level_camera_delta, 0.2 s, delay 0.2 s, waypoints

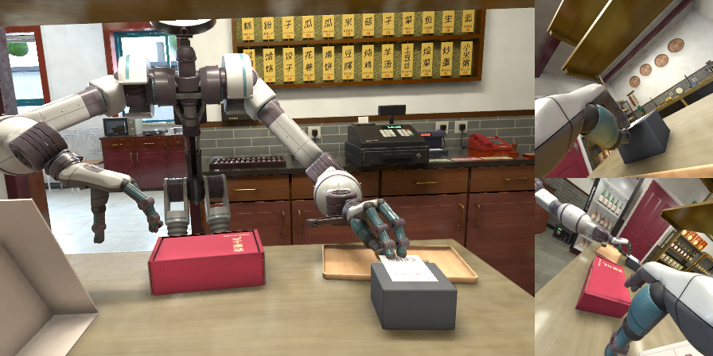R -316 260 809, 25 97 -5, 95 -25 -18, 119, tips 21 -14 152, 30 130 154, 6 130 155. L 234 307 733, 24 56 -79, -16 83 54, 3, tips 21 -47 153, 30 -70 155, 6 -71 154. Base. Camera 386, -1 19 98, 100 4 0

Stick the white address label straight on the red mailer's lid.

R501501499500501500500t500500500i500500500m500500500 L500501500500500500497t500495499i500504499m500502500 B500500500
